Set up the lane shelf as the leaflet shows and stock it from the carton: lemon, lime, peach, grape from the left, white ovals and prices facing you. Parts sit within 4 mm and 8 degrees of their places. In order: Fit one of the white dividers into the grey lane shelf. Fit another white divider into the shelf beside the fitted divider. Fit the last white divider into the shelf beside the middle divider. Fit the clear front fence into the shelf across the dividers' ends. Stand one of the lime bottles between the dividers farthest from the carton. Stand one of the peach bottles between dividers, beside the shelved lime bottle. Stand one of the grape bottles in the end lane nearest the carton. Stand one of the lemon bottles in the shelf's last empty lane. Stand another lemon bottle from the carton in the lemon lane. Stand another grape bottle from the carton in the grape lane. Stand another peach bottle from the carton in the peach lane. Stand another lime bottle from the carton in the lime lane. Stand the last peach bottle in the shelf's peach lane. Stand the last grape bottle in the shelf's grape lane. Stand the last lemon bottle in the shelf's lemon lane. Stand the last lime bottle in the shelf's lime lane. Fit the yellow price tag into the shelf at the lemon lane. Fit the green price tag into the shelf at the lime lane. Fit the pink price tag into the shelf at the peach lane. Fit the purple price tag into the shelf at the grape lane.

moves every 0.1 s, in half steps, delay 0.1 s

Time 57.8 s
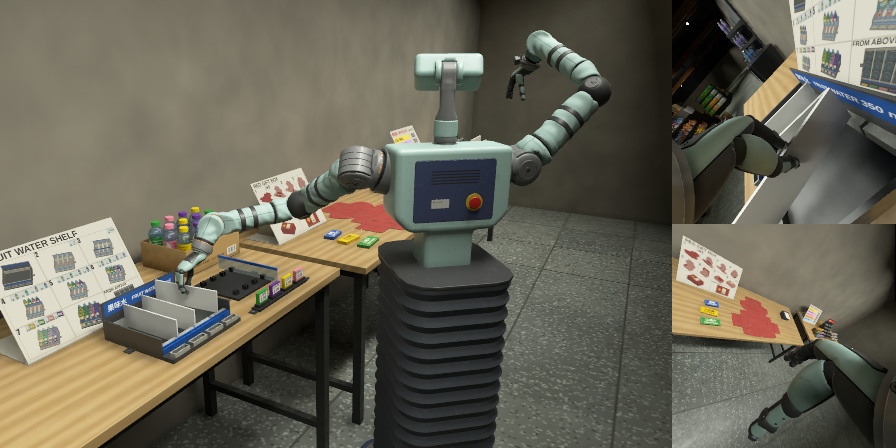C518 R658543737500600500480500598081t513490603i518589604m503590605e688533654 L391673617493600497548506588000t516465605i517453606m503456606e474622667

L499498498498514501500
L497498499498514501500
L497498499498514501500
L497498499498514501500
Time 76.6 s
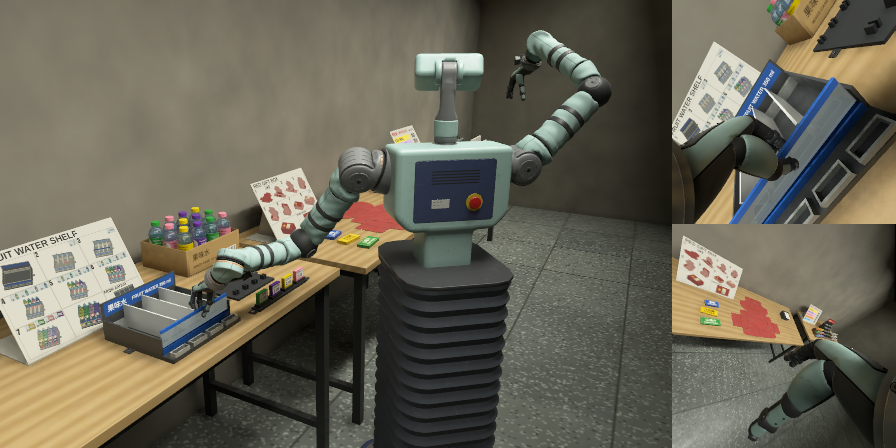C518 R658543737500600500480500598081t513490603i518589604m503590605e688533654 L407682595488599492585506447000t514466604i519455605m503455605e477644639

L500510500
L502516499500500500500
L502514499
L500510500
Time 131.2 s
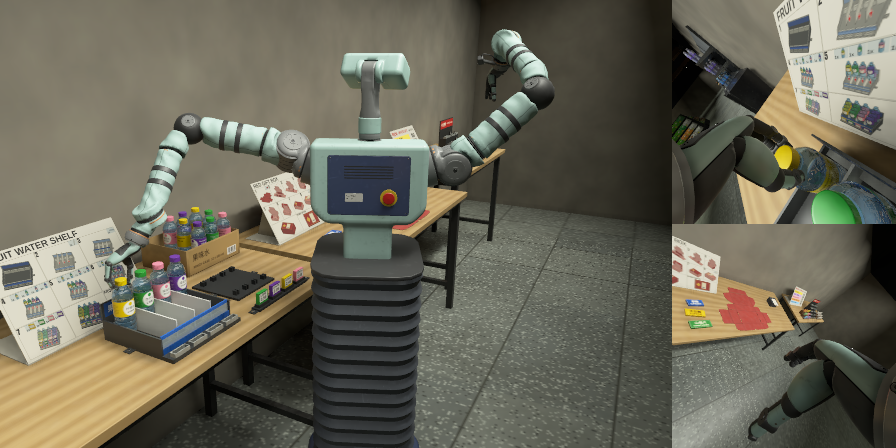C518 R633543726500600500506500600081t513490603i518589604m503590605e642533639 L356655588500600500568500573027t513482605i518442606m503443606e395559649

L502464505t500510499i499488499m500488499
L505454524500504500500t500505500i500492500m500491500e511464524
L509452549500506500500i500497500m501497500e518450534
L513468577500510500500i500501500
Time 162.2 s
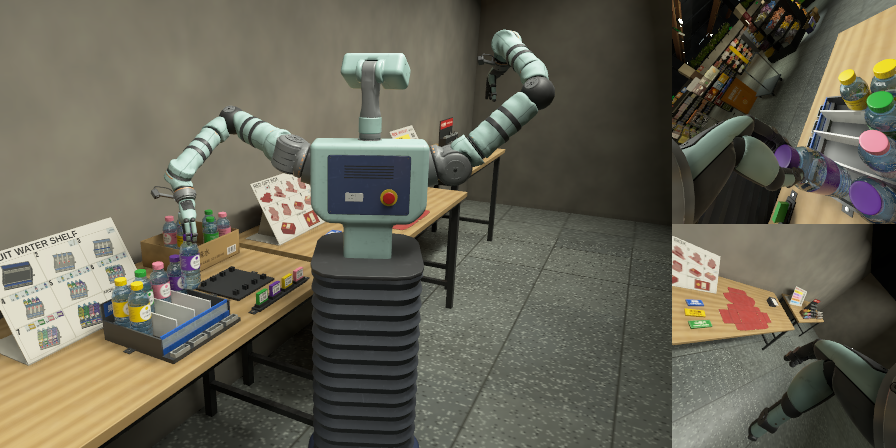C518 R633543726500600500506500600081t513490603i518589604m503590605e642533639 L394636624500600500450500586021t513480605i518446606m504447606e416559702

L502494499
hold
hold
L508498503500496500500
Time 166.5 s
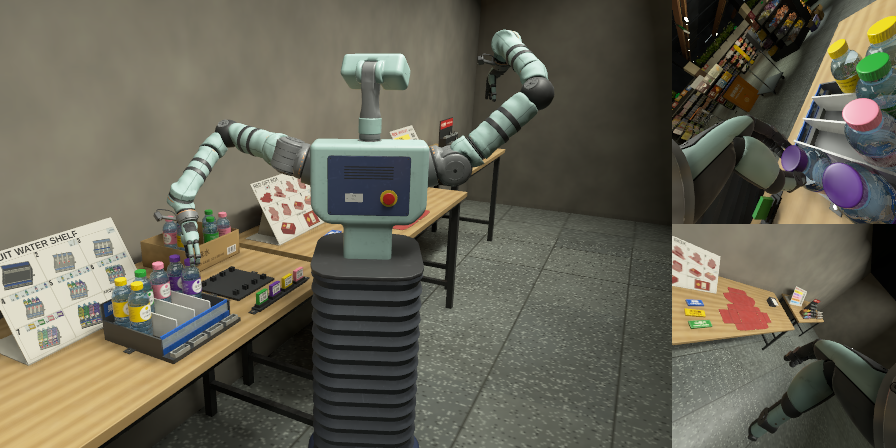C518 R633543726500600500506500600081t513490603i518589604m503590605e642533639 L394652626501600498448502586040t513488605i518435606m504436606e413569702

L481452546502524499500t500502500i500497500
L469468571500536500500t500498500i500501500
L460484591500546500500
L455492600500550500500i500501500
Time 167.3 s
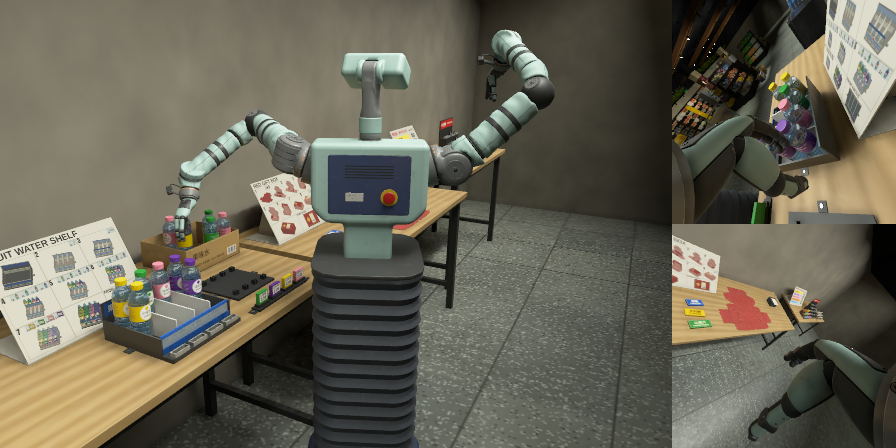C518 R634543727500600500506500600081t513490603i518589604m503590605e642533639 L378645663500600498510502599045t513490604i518432605m504432605e437564718

L456498597503548501500
L455498598503548501500
L455498598503548501500
L455498598503550501500
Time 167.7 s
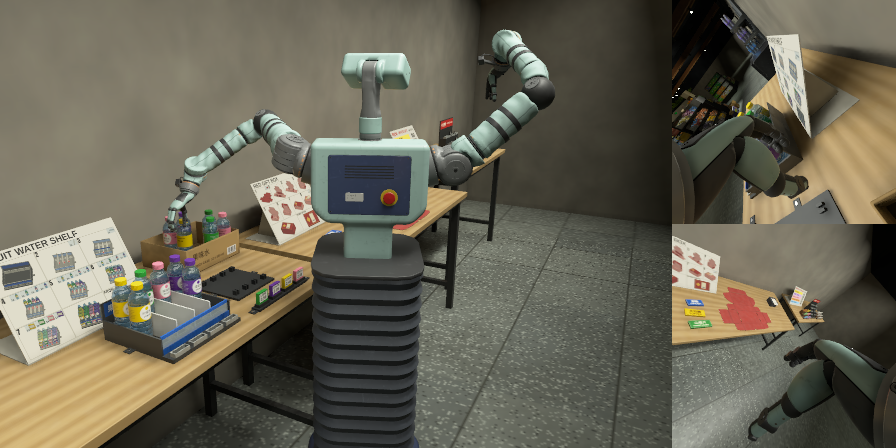C518 R634543726500600500506500600081t513490603i518589604m503590605e642533639 L368644685500600499545501589045t513490604i518432605m504432605e442564720

L456498597503550501500
L456498595503550501500
L456498595502548499500
L455498598502548499500
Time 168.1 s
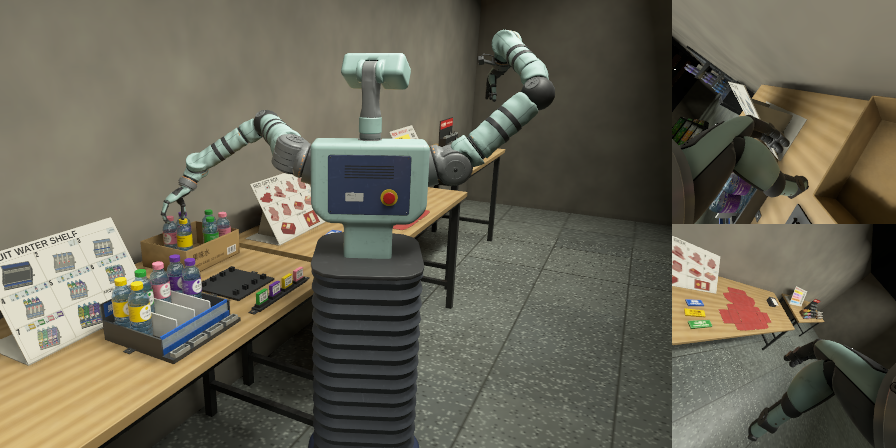C518 R634543726500600500506500600081t513490603i518589604m503590605e642533639 L358645708500600499575501566045t513490604i518432605m504432605e441564719

L454496596503550501500
L454498596503550501500
L455500593503548501500e465528490
L459508587503548501500e464540488
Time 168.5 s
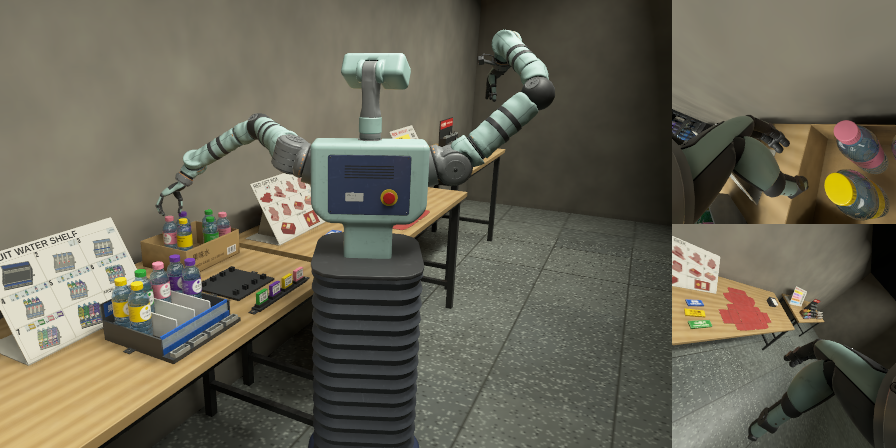C518 R634543726500600500506500600081t513490603i518589604m503590605e642533639 L348645730500600499594500534045t513490604i518432605m504432605e434569717

L464516576504544500500e466548487
L475524547504528500500e473548490
L487526519503512501500e486540493
L495518502503504501500e495526498
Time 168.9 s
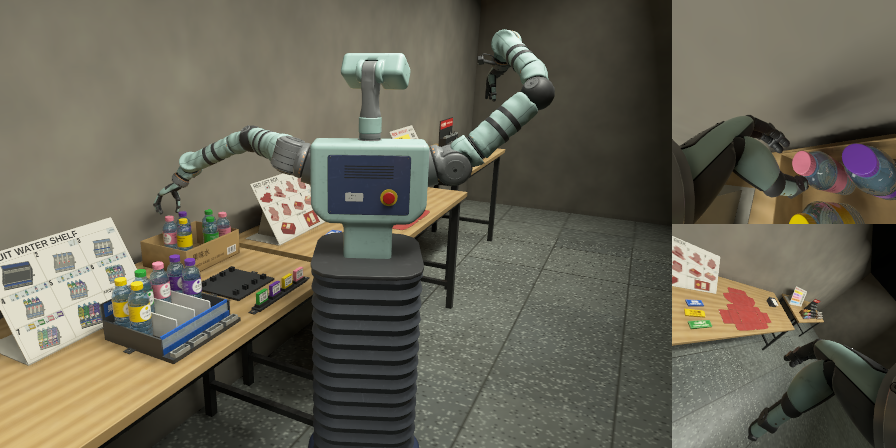C518 R633543727500600500506500600081t513490603i518589604m503590605e642533639 L343650742500600499599500512045t513490604i518432605m504432605e429576716

hold
L500498496
hold
hold
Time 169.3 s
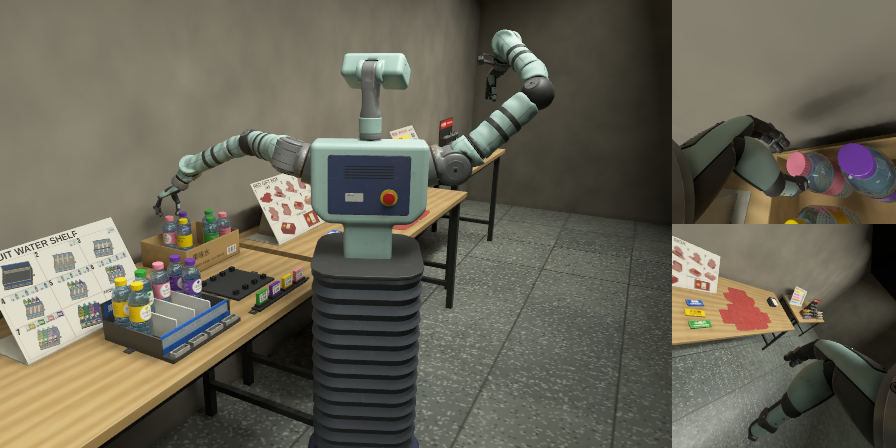C518 R634543726500600500506500600081t513490603i518589604m503590605e642533639 L343651742500600500599500511045t513490604i518432605m504432605e429580715

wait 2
L501520497t500497500i500503500m500502500
L501538497498500501500t500495500i500505500m500505500e499546498
L501532497i500505500e502542499
L501516497t500496500i500505500m500504500e502524499
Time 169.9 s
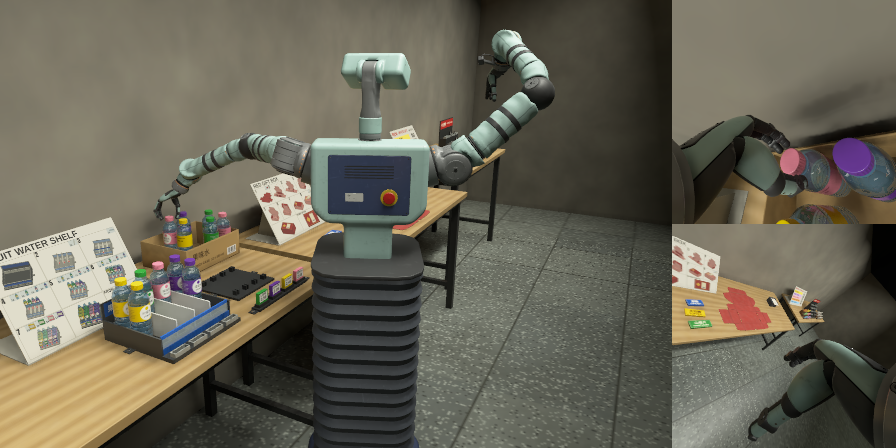C518 R634543726500600500506500600081t513490603i518589604m503590605e642533639 L343657742500600499599500512039t513487604i518436605m504435605e429586715

Lt500496500i500505500m500504500
L501498497i500505500m500504500
Lt500496500i500505500m500504500
Li500505500m500504500
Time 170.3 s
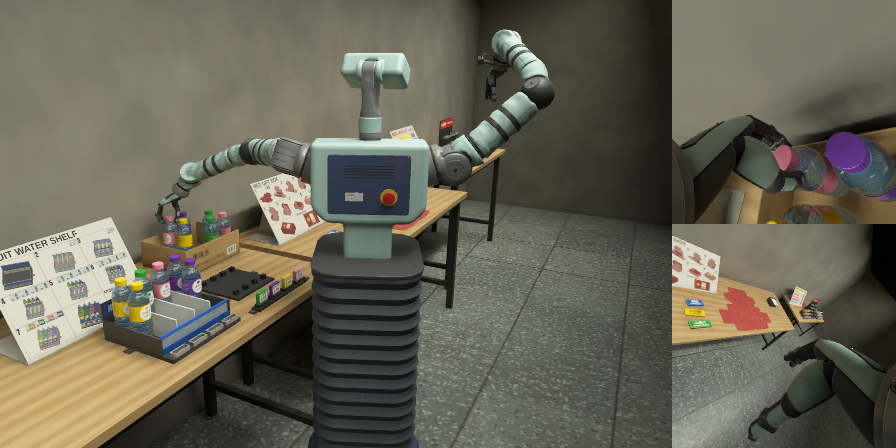C518 R634543726500600500506500600081t513490603i518589604m503590605e642533639 L343658742500600499599500511029t513483604i518441605m504440605e429587715

Lt500496500i500505500m500504500
L499496498i500506500m500504500
Lt500501500i500500499m500504500
Li500500499m500504500
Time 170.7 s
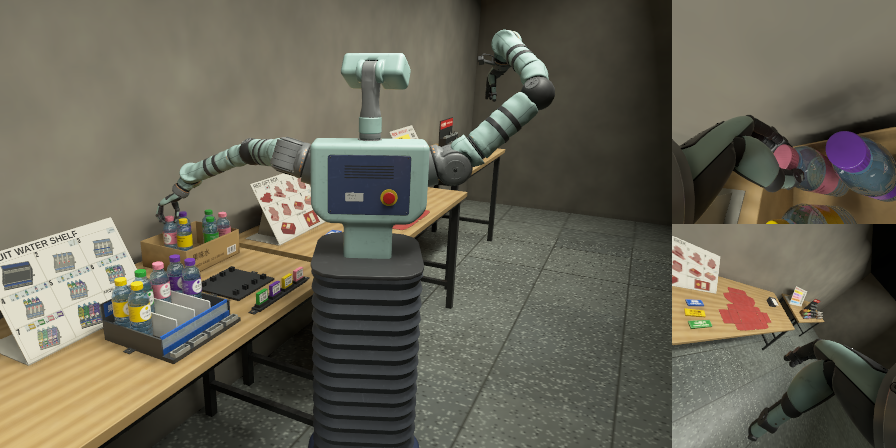C518 R634543726500600500506500600081t513490603i518589604m503590605e642533639 L343658742500600500599500511023t513481604i518445606m504445605e429587715

Lm500504500
Lt500498500i500501500m500499500
L501494497t500494500i500503500m500499500
L501486497
L501470497t500495499m500502499
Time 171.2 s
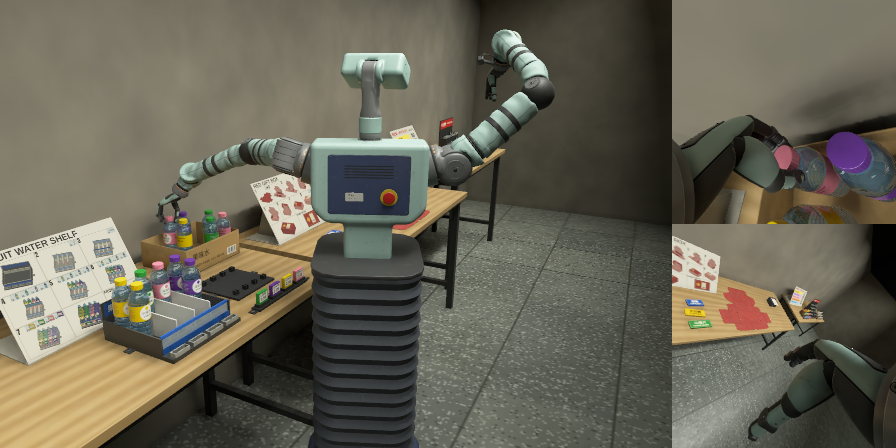C518 R633543726500600500506500600081t513490603i518589604m503590605e642533639 L343658742500600499599500512023t513481605i518445605m504445605e429587715

L502436499500498500500i500504499m500503499
L503402497500494500500
L503390497500490500500t500495499i500505499
L503390497500486500500t500494499
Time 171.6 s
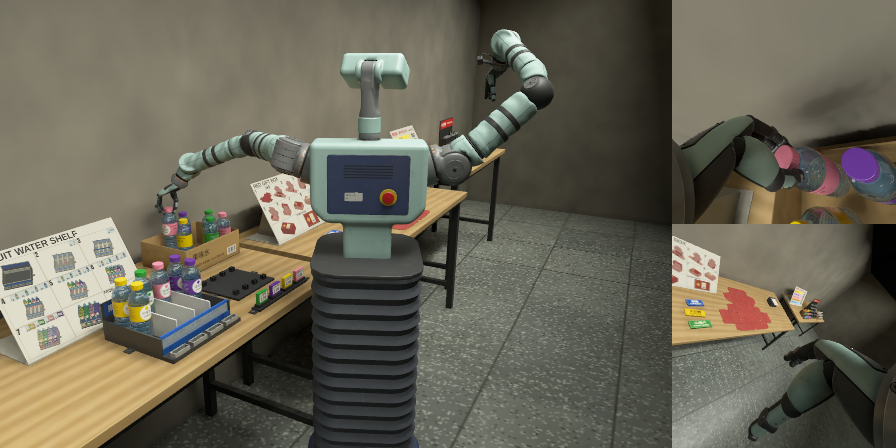C518 R633543727500600500506500600081t513490603i518589604m503590605e642533639 L342643742500600500599500515022t513481604i518445605m504446605e431575717

L504392498500482500500t500493499
L503394497500480500500
L504402485498480501500
L509416472498480501500
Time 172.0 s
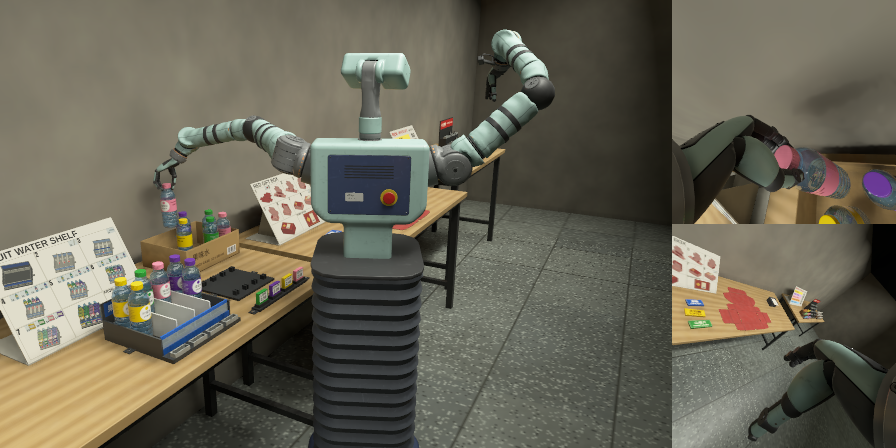C518 R633543727500600500506500600081t513490603i518589604m503590605e642533639 L343621741500600500596500528022t513480605i518445606m504446605e433565716

L517448455500480500500
L523478439500480500500
L527492424500480500500
L530496412498480501500
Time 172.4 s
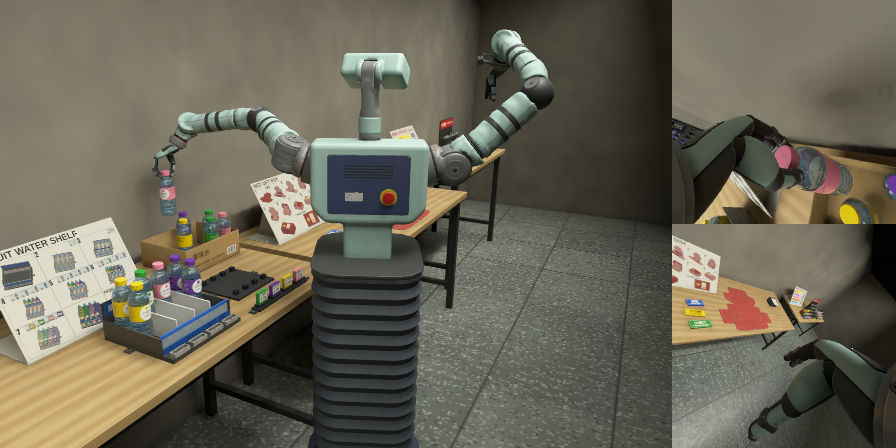C518 R633543727500600500506500600081t513490603i518589604m503590605e642533639 L346613731500600501591500542022t513480605i518445606m504446605e440558717

L532496406497480499500
L532494406497480499500
L531494404500480500500
L531494404500480500500
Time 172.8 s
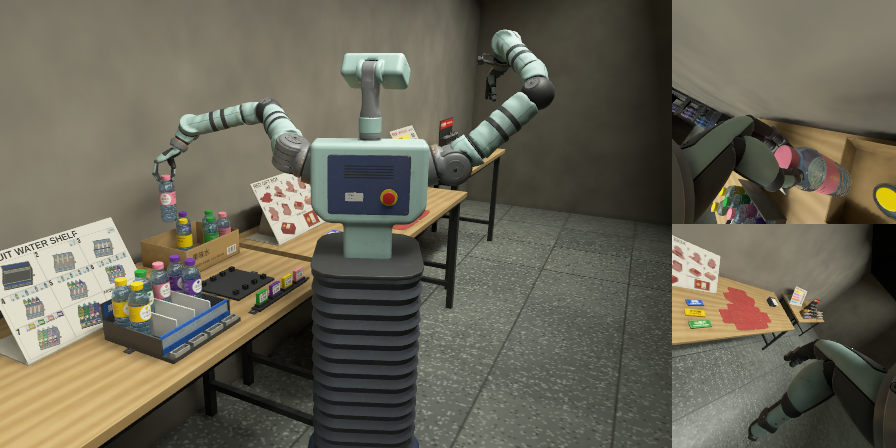C518 R633543726500600500506500600081t513490603i518589604m503590605e642533639 L353612711499600500583500555022t513480605i518445606m504446605e446551718

L531494404497480499500
L531494404497480499500t502494499i499505498m500503499
L531492404497480499500e505488496
L532492406497480499500
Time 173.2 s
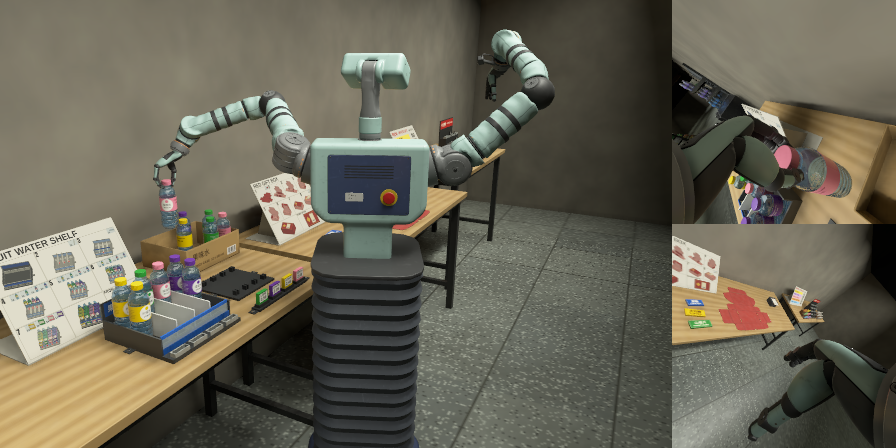C518 R633543726500600500506500600081t513490603i518589604m503590605e642533639 L360612690500600500574500567022t513480605i518446605m504446605e448546716

L532492406498478501500
L531492404500478500500e487472482
L531492404499480498500e481464473
L531492404497480499500
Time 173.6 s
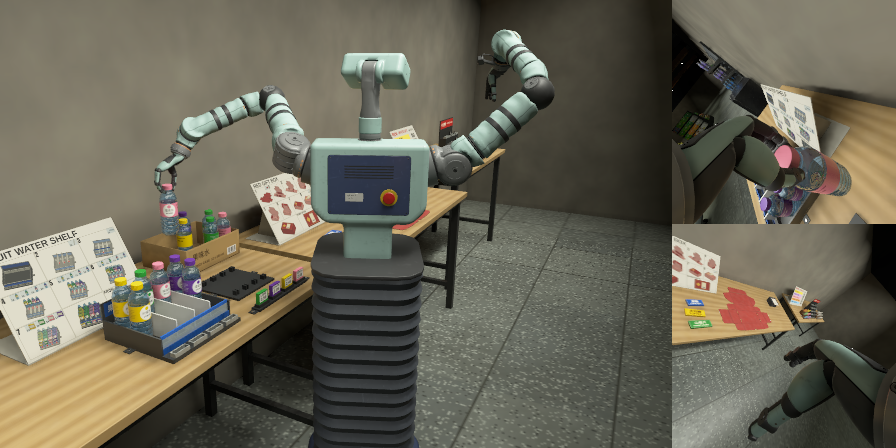C518 R634543727500600500506500600081t513490603i518589604m503590605e642533639 L366611670500600501563500578022t514480605i518446605m504447605e445540712

L529492405498480501500
L529490405498480501500t499493498m500502499e473468466
L529490405497480499500e471466461
L531490404499480498500e468474464
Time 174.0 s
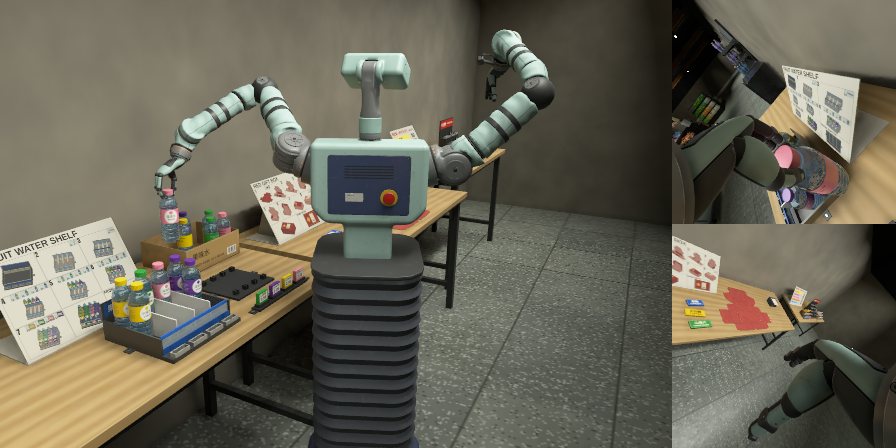C518 R633543726500600500506500600081t513490603i518589604m503590605e642533639 L373610649500600500550500587022t514480604i518446605m504447605e440532704

L532492406500480500500e466476460
L530494407498480501500e467472451
L529496405498480501500e462480451
L528496408498480501500e461488454
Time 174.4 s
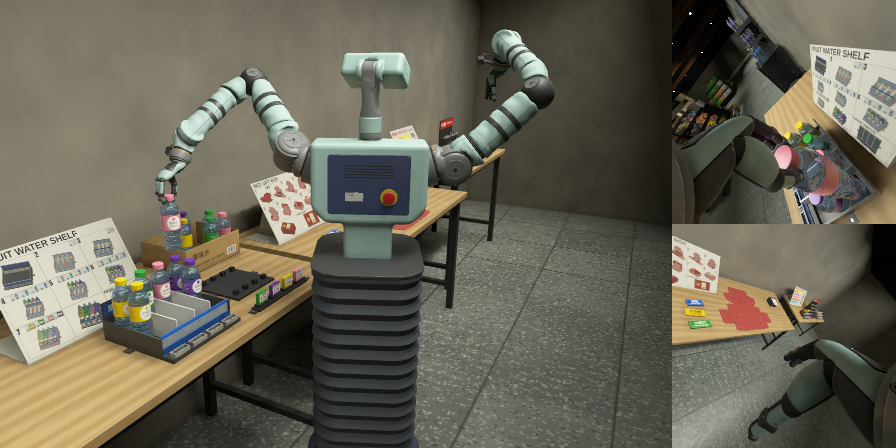C518 R633543726500600500506500600081t513490603i518589604m503590605e642533639 L380610629500600500536500593021t513480604i518446605m504447605e432526693

L527500419498480501500
L523510435497480499500
L515536451497480499500
L510562465498480501500
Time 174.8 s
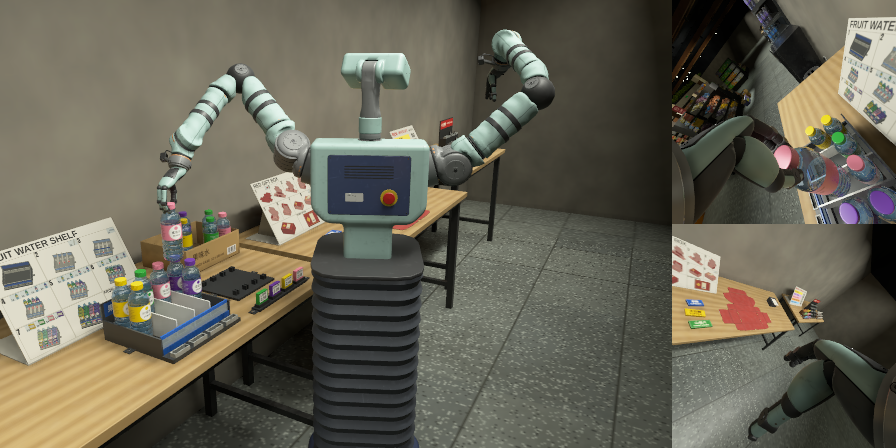C518 R634543726500600500506500600081t513490603i518589604m503590605e642533639 L385612613500600500522500598021t513480604i518446605m504447605e422527685

L505566482500480500500
L502560495500480500500
L500556500498484501500
L503550501499486503500
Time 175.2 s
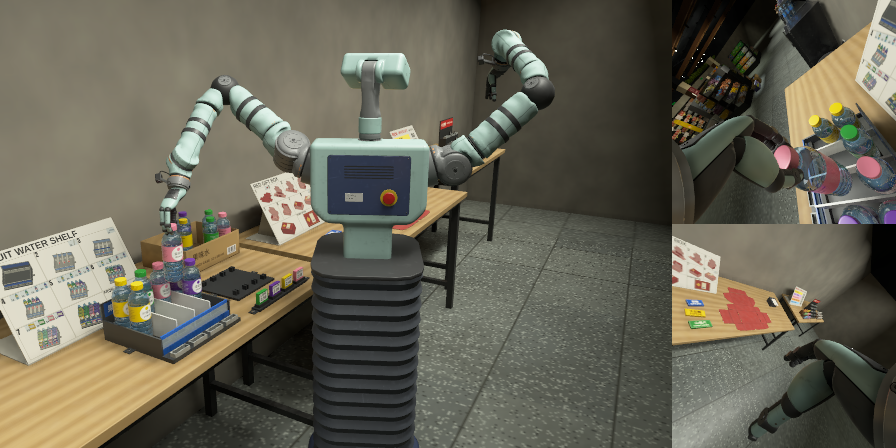C518 R633543726500600500506500600081t513490603i518589604m503590605e642533639 L386628609500600500507500600021t513480604i518446605m504447605e412538683

L503534501501490502500
L502518499500494500500
hold
L502498499
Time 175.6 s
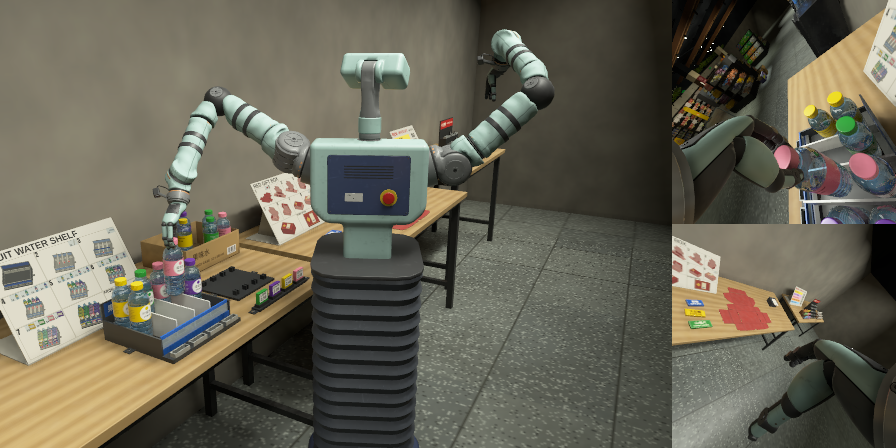C518 R633543726500600500506500600081t513490603i518589604m503590605e642533639 L386635609500600499500501600021t513480604i518446605m504447605e409543683

hold
L502494499
hold
hold
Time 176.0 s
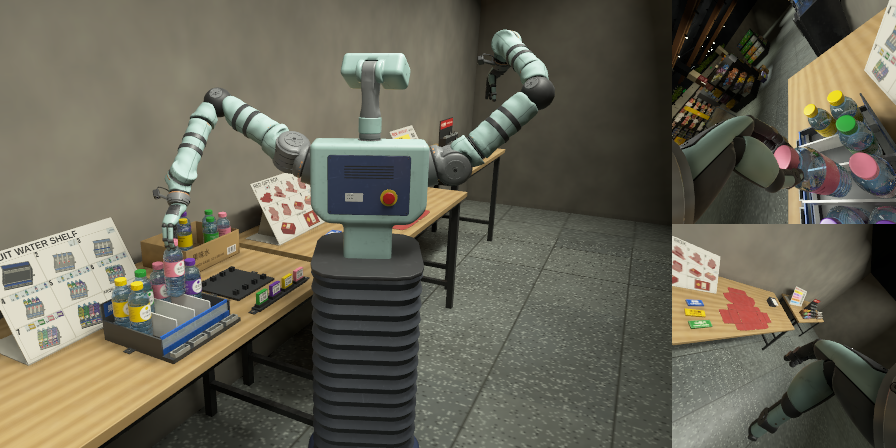C518 R633543726500600500506500600081t513490603i518589604m503590605e642533639 L386635609500600499500501600021t513480604i518446605m504447605e409543683

L500502500
L500510500
L500514500
L498514501
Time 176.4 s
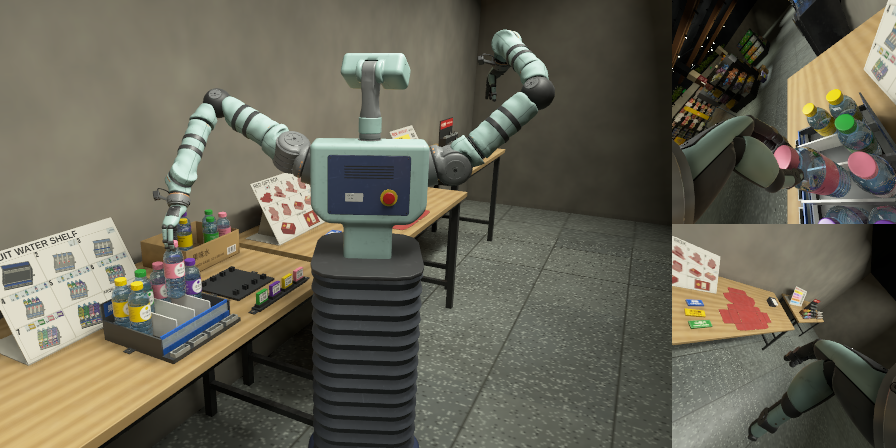C518 R633543726500600500506500600081t513490603i518589604m503590605e642533639 L386638609500600499500501600021t513480604i518446605m504447605e408545682

L500508500
L502502499
hold
hold
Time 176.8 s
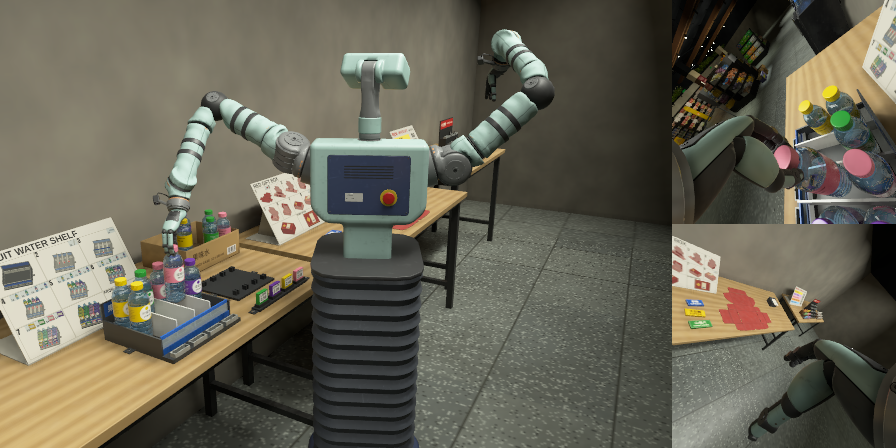C518 R633543726500600500506500600081t513490603i518589604m503590605e642533639 L386640609500600499500501600021t513480604i518446605m504447605e407546682

hold
hold
hold
L500536500500498500500
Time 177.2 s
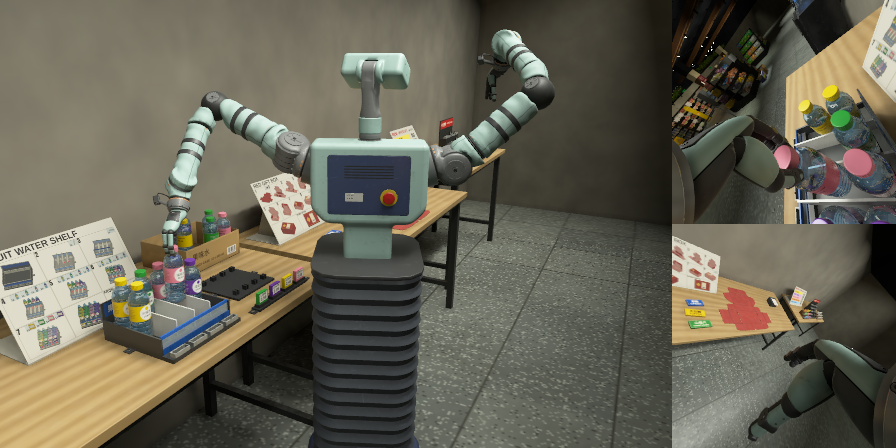C518 R633543726500600500506500600081t513490603i518589604m503590605e642533639 L386640609500600499500501600021t513480604i518446605m504447605e407546682

L501572502500494500500
L498564501
L498542501
L500522500
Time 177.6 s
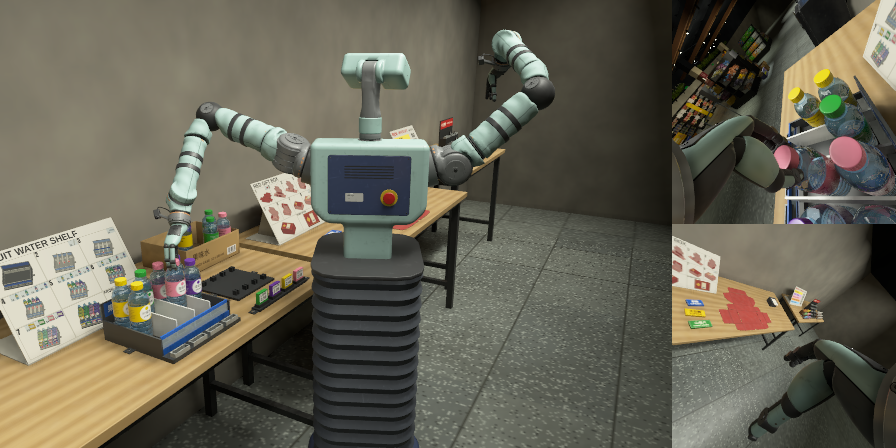C518 R633543726500600500506500600081t513490603i518589604m503590605e642533639 L385653610500600499497501600021t513480604i518446605m504447605e402557680

L502508499
L503500501
hold
hold
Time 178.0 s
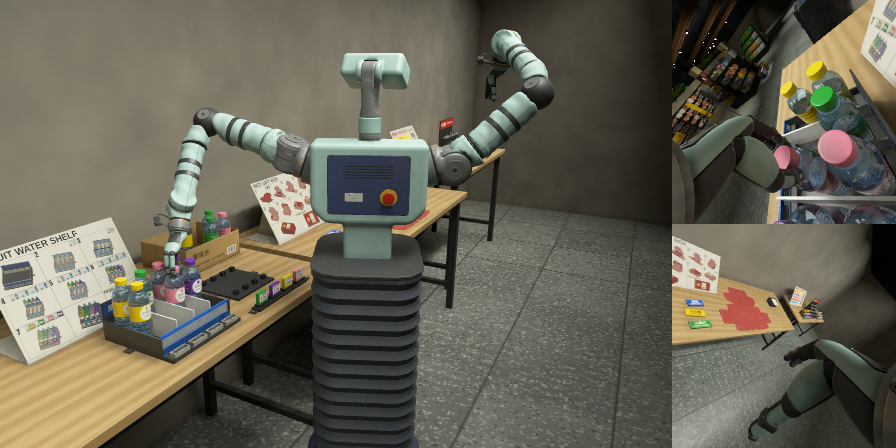C518 R633543726500600500506500600081t513490603i518589604m503590605e642533639 L385656610500600499497501600021t513480604i518446605m504447605e401558680

hold
hold
hold
hold
hold
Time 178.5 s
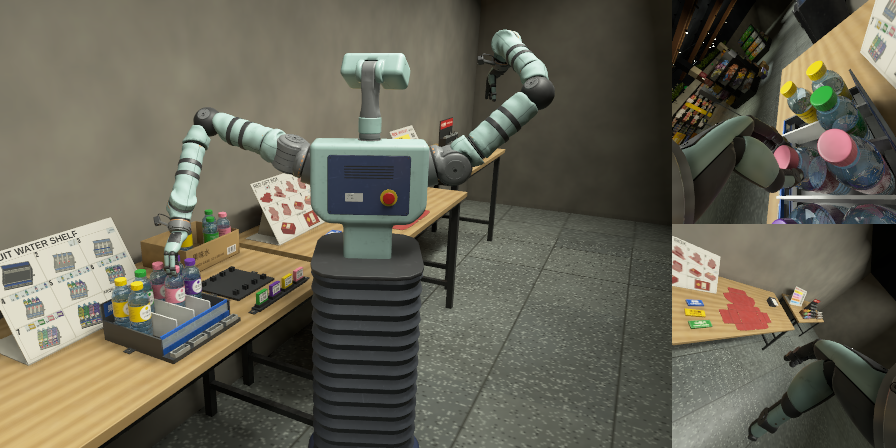C518 R633543726500600500506500600081t513490603i518589604m503590605e642533639 L385656610500600499497501600021t513480604i518446605m504447605e401558680

L503498501
hold
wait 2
L499490498
L499484498
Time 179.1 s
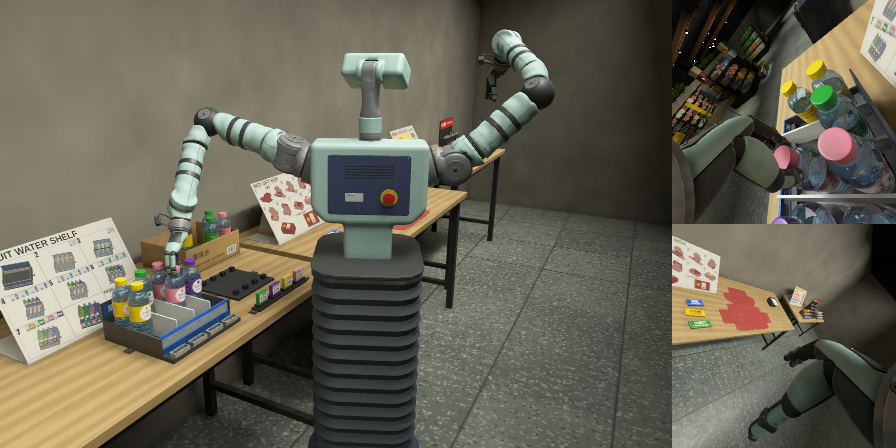C518 R633543726500600500506500600081t513490603i518589604m503590605e642533639 L385656610500600499497501600021t513480604i518446605m504447605e401557680

L502486499
L502492499
L502498499
L502502499
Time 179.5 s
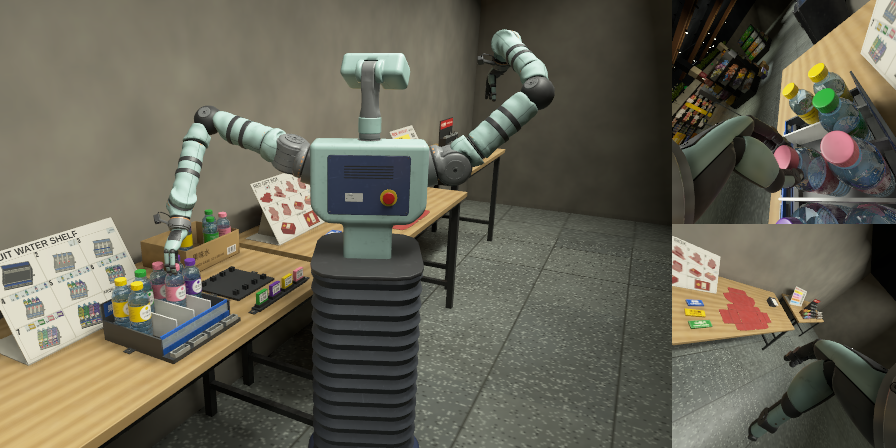C518 R633543726500600500506500600081t513490603i518589604m503590605e642533639 L385655610500600499497501600021t513480604i518446605m504447605e401557680

L500504500
L500504500
L502502499t500495499
hold
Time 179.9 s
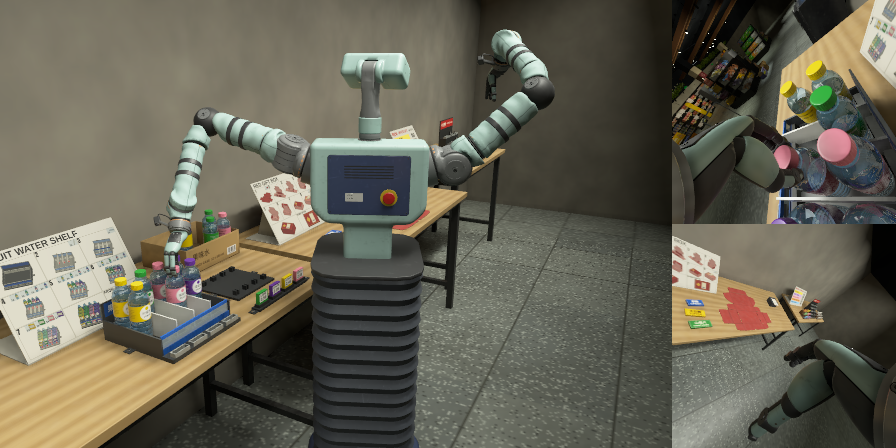C518 R633543726500600500506500600081t513490603i518589604m503590605e642533639 L385656610500600499497501600021t513480604i518446605m504447605e401558680

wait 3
L500498500t500497500i500502500m500501500
L500496500t500499500i500499500m500500501
Lt500501500m500499500
L502494499t500501500i500498500m500498500
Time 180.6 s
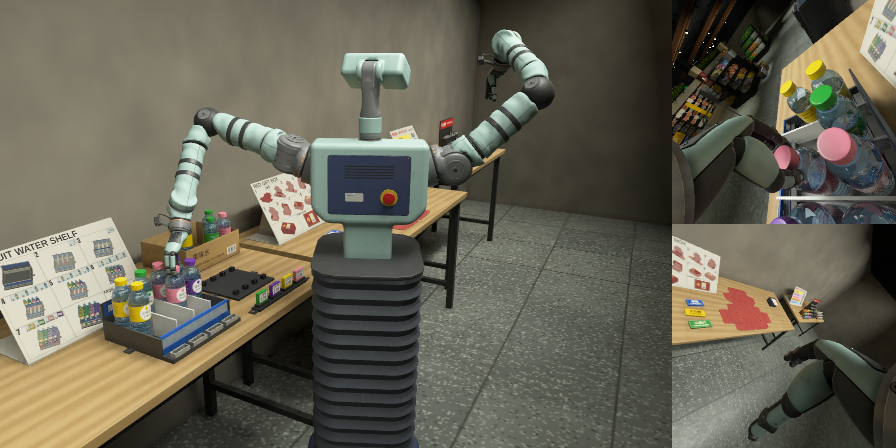C518 R633543726500600500506500600081t513490603i518589604m503590605e642533639 L385656610500600499497501600023t513481604i518445605m504447605e401558680

Lt500502500i500498500m500497500
L502492499t500503500i500497500m500497500
L501478497t500509500i500489500m500488500
L501464502500502500500t500511500
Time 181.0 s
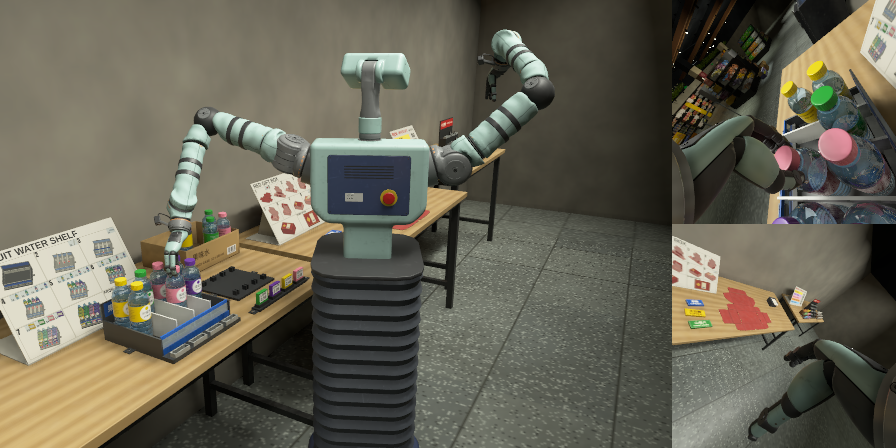C518 R633543726500600500506500600081t513490603i518589604m503590605e642533639 L385655610500600499497501600029t513484604i518442605m503443605e402556680

L498454521500514500500t500508500m500491500
L498452543500526500500t500501500
L497464570500540500500t500497500i500499500
L496482592500550500500
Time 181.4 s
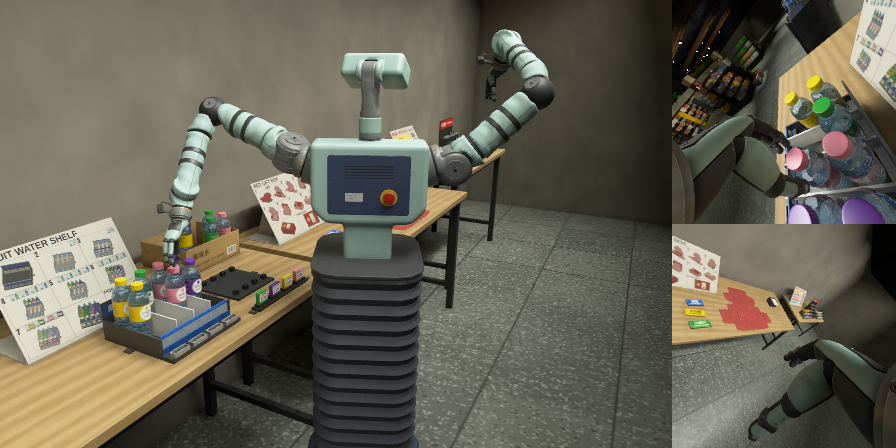C518 R633543726500600500506500600081t513490603i518589604m503590605e642533639 L385646617500600499512501599046t513492604i518433605m503433605e409546685

L495492604500554500500
L493496604500554500500e542470529
L492498603502554499500e539472522
L493498600502556499500e537478523
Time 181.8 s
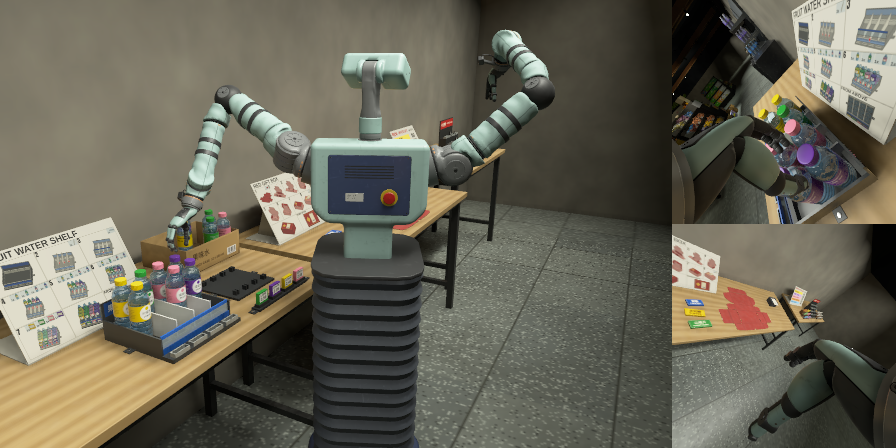C518 R634543727500600500506500600081t513490603i518589604m503590605e642533639 L383644640499600499551501586044t513489604i518433605m503433605e419539693

L494498602502556499500e537482523
L494498602502554499500e533484520
L494498602503554501500e529486515
L492498603503554501500e525488511
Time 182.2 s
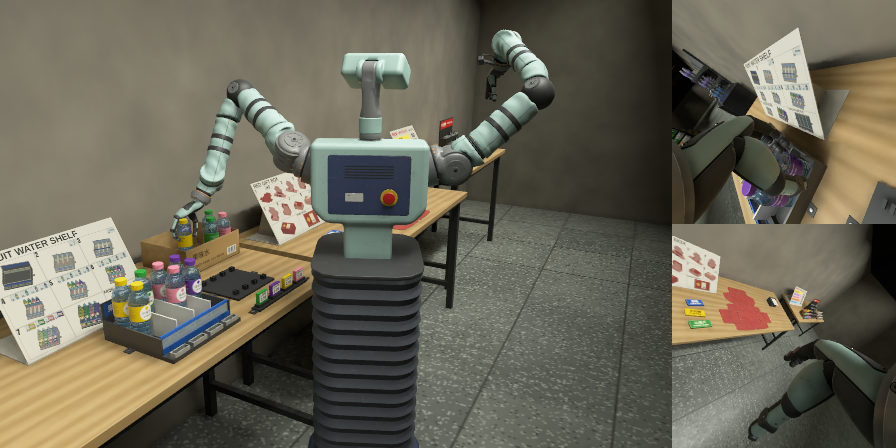C518 R634543726500600500506500600081t513490603i518589604m503590605e642533639 L382645663499600499582501557044t513489604i518433605m503433605e427536699

L492498603502556499500e521490508
L492498603502556499500e514490502
L492496603502554499500e509492500
L491496601502554499500e504494498
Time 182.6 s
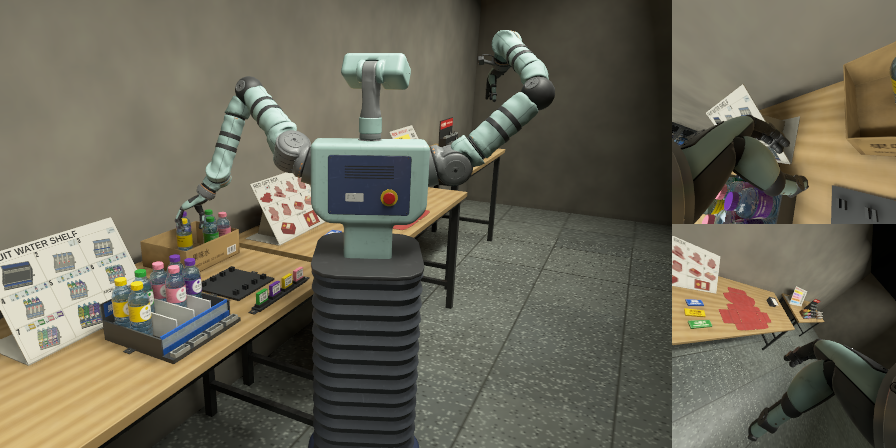C518 R634543726500600500506500600081t513490603i518589604m503590605e642533639 L381645686499600499598501518044t513489604i518433605m503433605e432535701

L491496601503556501500e503500503
L490498603503556501500e527516530
L489498602502554499500e541534547
L492498603502554499500e538538544
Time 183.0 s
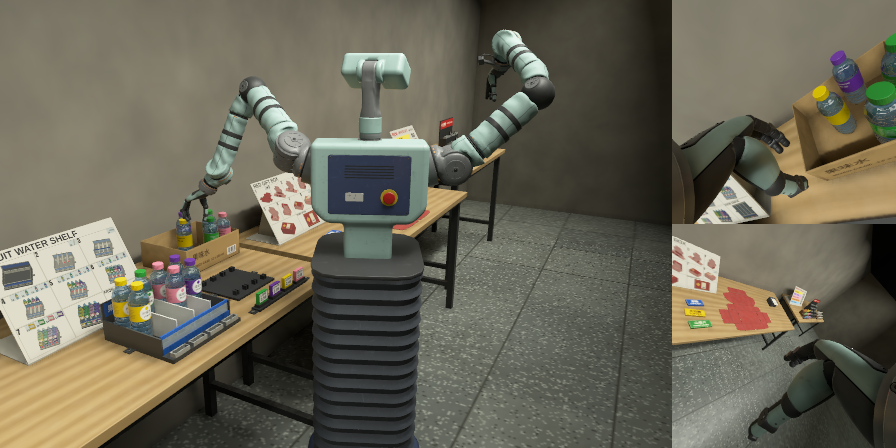C518 R634543726500600500506500600081t513490603i518589604m503590605e642533639 L379644709499600500597501476044t513489604i518433605m503433605e438539707

L494496602502554499500e525538535
L493496600500556500500e515538528
L490498599500556500500e507542525
L488498600502554499500e499548522
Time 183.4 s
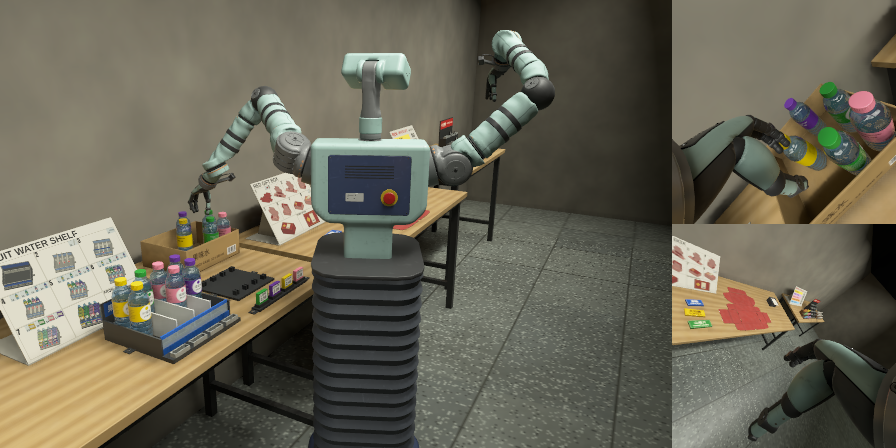C518 R634543727500600500506500600081t513490603i518589604m503590605e642533639 L378644733499600500578500438044t513489604i518433605m503433605e442547714

L489498602502554499500e493552519
L490500599502554499500e485558516
L489508591503554501500e477568513
L491516577503548501500e476572509
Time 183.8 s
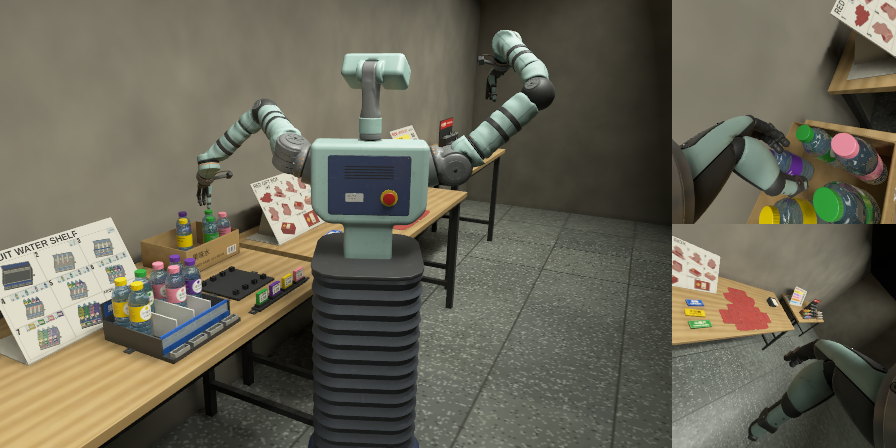C518 R634543726500600500506500600081t513490603i518589604m503590605e642533639 L376645755500600499546499411044t513489604i518433605m503433605e439560718

L495524546502530499500e481564507
L496526520503512501500e489546505
L495516504e495526502
hold
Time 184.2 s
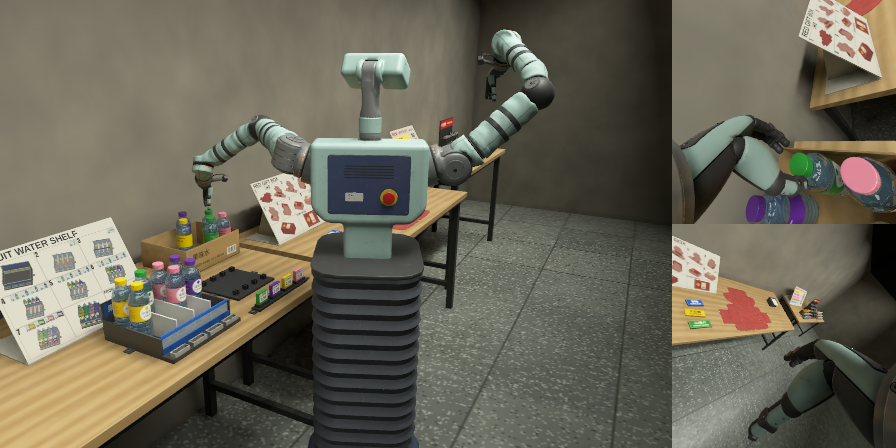C518 R633543727500600500506500600081t513490603i518589604m503590605e642533639 L375651764500600499528500404044t513489604i518433605m503432605e437570719

L498496496502500499500
hold
hold
hold
